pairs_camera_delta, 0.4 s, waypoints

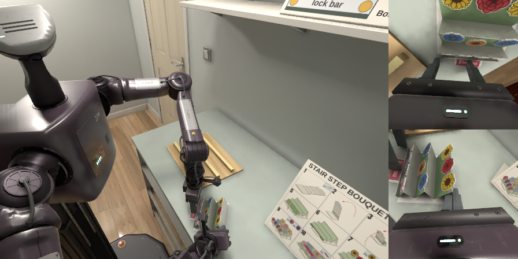R 102 366 785, 45 4 89, 87 -24 -43, 0. L 5 306 890, 3 81 59, -23 58 -78, 62. Base. Camera 787, -4 -81 -59

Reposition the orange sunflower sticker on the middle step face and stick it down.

R: position x=+0 y=+2 z=+1 rotation rx=-0.8 ry=-0.2 rz=+0.2 grip=-1 | L: position x=+5 y=-33 z=-31 rotation rx=-1.7 ry=-7.6 rz=-6.4 grip=+20 | base forward=+0 left=+0 turn_left=+0.0
